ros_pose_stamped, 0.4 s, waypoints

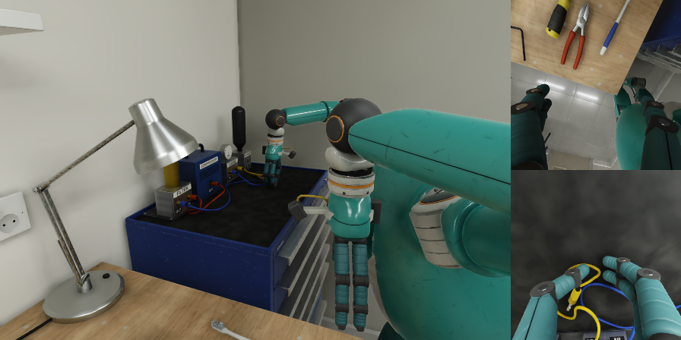R 394 -406 19, 4 -2 -100, 33 94 -1, 19, tips 0 -18 145, 12 18 146, -12 17 146. L 236 301 113, 0 0 -100, 0 -100 0, 126, tips 0 75 145, 12 -74 147, -12 -74 147. Base. Camera 309 720 418, 13 -95 -30, -99 -13 -2
right_pose: {position: {x: 0.3941, y: -0.4056, z: 0.0194}, orientation: {x: 0.168, y: 0.985, z: -0.008, w: 0.020}}
right_gripper: {position: 0.0188}
right_thumb: {thumb_x: 0.0000, thumb_y: -0.0182, thumb_z: 0.1453}
right_index: {index_x: 0.0115, index_y: 0.0179, index_z: 0.1464}
right_middle: {middle_x: -0.0115, middle_y: 0.0175, middle_z: 0.1464}
left_pose: {position: {x: 0.2360, y: 0.3009, z: 0.1134}, orientation: {x: 1.000, y: 0.000, z: 0.000, w: 0.000}}
left_gripper: {position: 0.1261}
left_thumb: {thumb_x: 0.0000, thumb_y: 0.0751, thumb_z: 0.1454}
left_index: {index_x: 0.0115, index_y: -0.0740, index_z: 0.1466}
left_middle: {middle_x: -0.0115, middle_y: -0.0740, middle_z: 0.1466}
base: {forward: 0.0000, left: 0.0000, turn_left: 0.000}

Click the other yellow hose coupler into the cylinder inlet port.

right_pose: {position: {x: 0.3943, y: -0.4051, z: 0.0169}, orientation: {x: 0.168, y: 0.986, z: -0.005, w: 0.020}}
right_gripper: {position: 0.0094}
right_thumb: {thumb_x: 0.0000, thumb_y: -0.0158, thumb_z: 0.1455}
right_index: {index_x: 0.0115, index_y: 0.0115, index_z: 0.1464}
right_middle: {middle_x: -0.0115, middle_y: 0.0113, middle_z: 0.1465}
left_pose: {position: {x: 0.2363, y: 0.3007, z: 0.1135}, orientation: {x: 1.000, y: 0.000, z: 0.000, w: 0.000}}
